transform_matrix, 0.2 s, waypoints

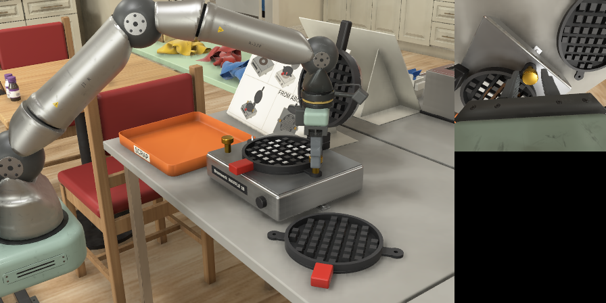R 589 -311 112, 0 0 -100, -71 -71 0, 39. Camera -157 -1135 607, 49 78 -40, 83 -55 -4
matrix: 0.706 -0.708 -0.001 0.589 -0.708 -0.706 0.003 -0.311 -0.003 -0.001 -1.000 0.112; gripper: 0.039

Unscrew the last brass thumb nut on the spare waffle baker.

matrix: 0.324 -0.946 0.000 0.589 -0.946 -0.324 0.003 -0.311 -0.003 -0.001 -1.000 0.111
